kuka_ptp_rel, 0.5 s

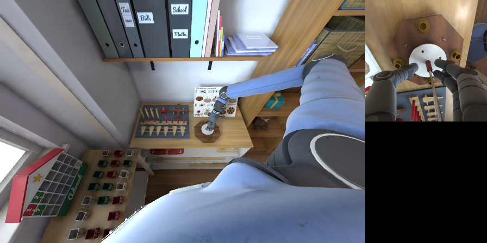R joints 79 66 -119 100 -46 -4 -25, 599 -491 86, 1 16 -99, -83 56 8, 37, tips 0 -30 177, 15 29 178, -15 29 178. Torso joints 932. Base. Head -23 53. Camera 124 -39 979, 55 -23 -80, -39 -92 0

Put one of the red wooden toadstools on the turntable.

PTP_REL {A1 1.76, A2 2.34, A3 -0.46, A4 2.02, A5 -0.75, A6 0.74, A7 -1.89}
GRIP(36.5)
SET_torso({t1 1.2})
SET_base({forward 0.1, left 0.1, turn_left 0.04})
